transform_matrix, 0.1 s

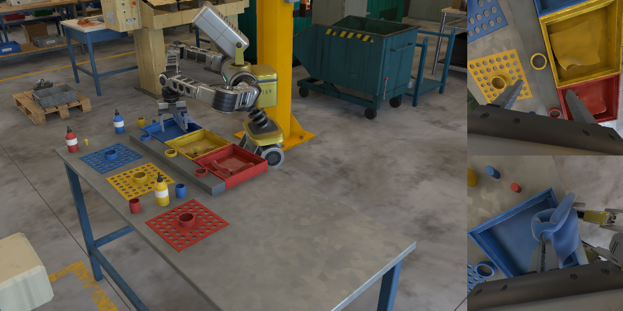R 344 -95 107, -3 -1 -100, -96 -29 3, 4. L 374 249 182, 0 0 -100, -100 0 0, 86. Base. Camera 411 1885 904, -15 -87 -47, -98 19 -4
right matrix: 0.287 -0.958 -0.025 0.344 -0.958 -0.287 -0.009 -0.095 0.001 0.027 -1.000 0.107; gripper: 0.004
left matrix: -0.005 -1.000 -0.001 0.374 -1.000 0.005 -0.002 0.249 0.002 0.001 -1.000 0.182; gripper: 0.086
base: 0.000 0.000 0.000

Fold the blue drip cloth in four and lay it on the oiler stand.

right matrix: 0.288 -0.956 -0.055 0.359 -0.958 -0.286 -0.026 -0.084 0.010 0.060 -0.998 0.095; gripper: 0.006
